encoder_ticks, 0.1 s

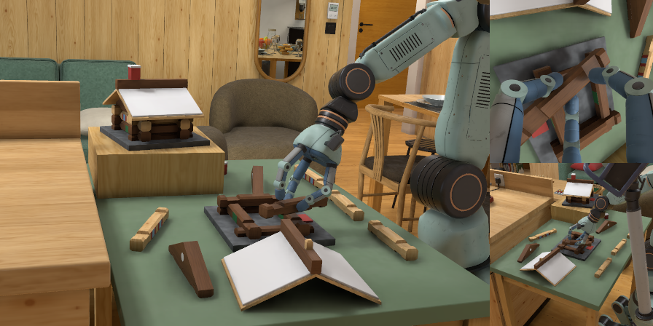R joints -14 -28 138 18 27 29, 349 122 79, 45 30 -84, 81 -54 24, 32, tips 0 -20 147, 28 16 147, -18 11 146. Torso joints 14. Base. Camera 581 1200 426, -12 -96 -25, -99 11 6
1889,1726,3618,2249,2352,2377,32,0,-20,147,28,16,147,-18,11,146,14,0,0,2048

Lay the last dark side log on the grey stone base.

1841,1744,3609,2084,2314,2633,18,0,-15,145,28,16,147,-12,4,143,14,0,0,2048
